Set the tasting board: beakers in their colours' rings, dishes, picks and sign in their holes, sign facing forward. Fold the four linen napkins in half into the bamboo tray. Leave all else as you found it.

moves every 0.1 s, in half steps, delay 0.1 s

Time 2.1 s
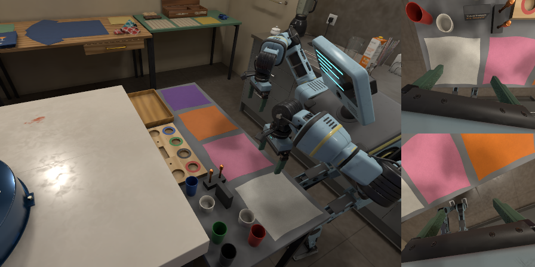C540 R572652491499600500473500596110e613596557 L569654400500600501473499596110e624616348

hold
B501499500
B503496500
B505493500
B507489500
B510485500
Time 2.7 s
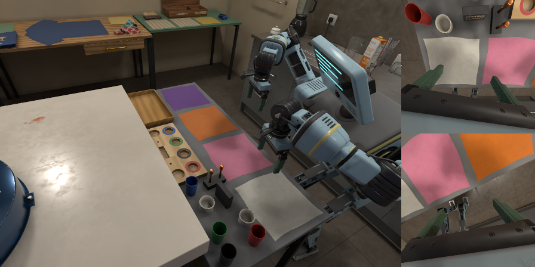C540 R570652492499600500473500596110e612596558 L568654401500600501473499596110e623616349

B513482500
B515479500
B517476500
B519473500
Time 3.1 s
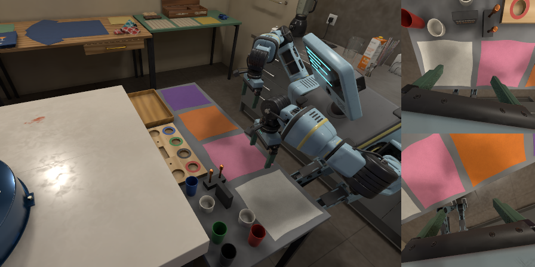C540 R563652498499600500473500596110e604596564 L561654407500600501473499596110e615616355

B521470499
B522468499
B523467500
B524465500
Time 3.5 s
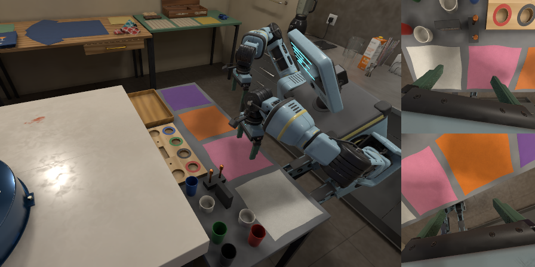C540 R551652509499600500473500596110e592596574 L548654418500600501473499596110e603616365

B525464500
B526463500
B527462500
B527462500
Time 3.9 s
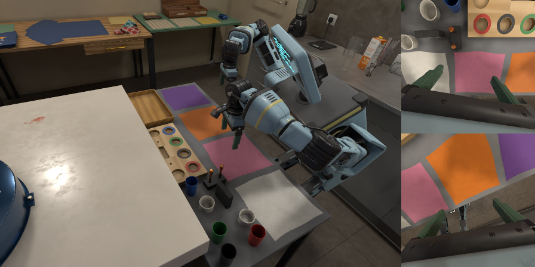C540 R536652521499600499473500596110e577596586 L533654430500600501473499596110e588616378

B527462500
B526462499
B525463499
B524465500
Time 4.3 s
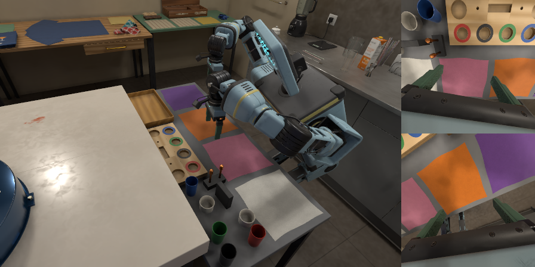C540 R520652534499600500473500596110e561596600 L517654443500600501473499596110e572616391

B524467500
B523468500
B521470500
B519473500
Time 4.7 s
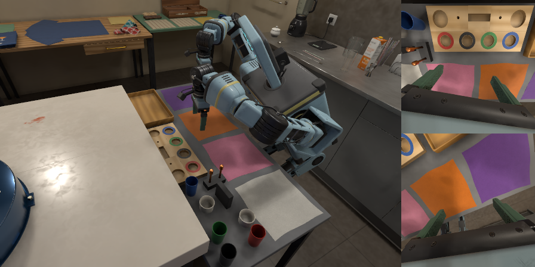C540 R506652546499600499473500596110e547596611 L503654455500600501473499596110e557616402

B517476500
B515478500
B513481500
B510485500
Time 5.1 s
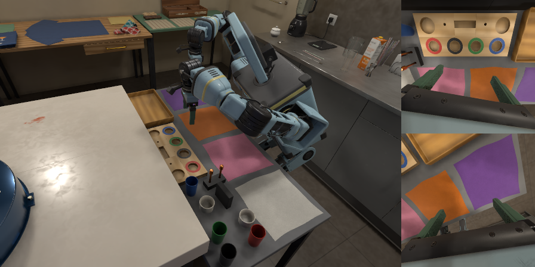C540 R495652554499600499473500596110e537596620 L492654463500600501473499596110e547616411

B508489500
B506492500
B503496500
hold
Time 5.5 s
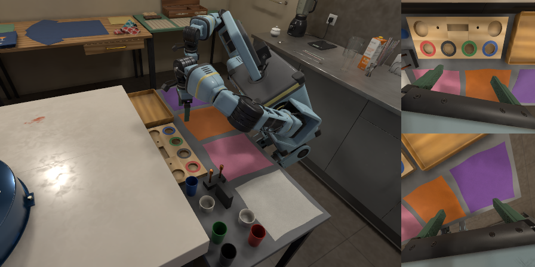C540 R490652559499600499473500596110e532596624 L487654468500600500473499596110e542616415

hold
hold
hold
hold
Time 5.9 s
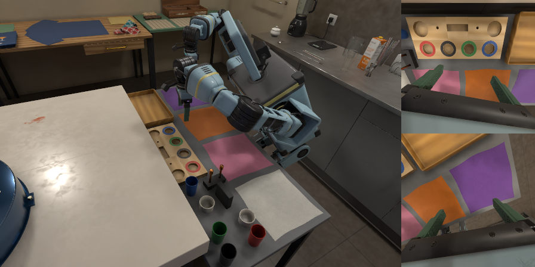C540 R490652559499600500473500596110e532596624 L487654468500600501473499596110e542616415

L502502490
L505502478499498503497
L506504466499496503500
L509504456499496503497
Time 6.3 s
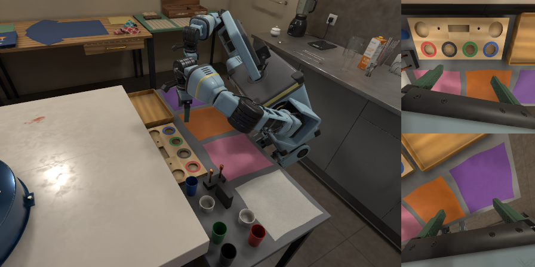C540 R490652559499600499473500596110e531596624 L488654466499600500472500596107e543616413

L513508446497496503500
L514508434498494505496
L516510424498492505500e544508447
L517510417496492506496e548508447
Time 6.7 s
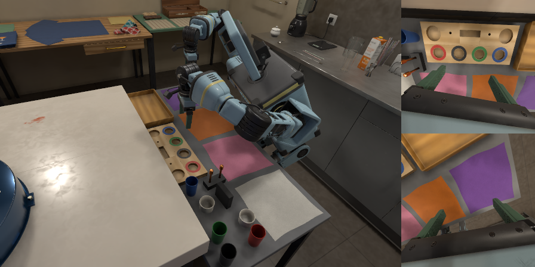C540 R490652559499600499473500596110e531596624 L490656454496600499469500595100e549618404

L518510415496492506500e551512448
L519510416498492505496e550516451
L518510415496492506500e552516454
L518510415496492506496
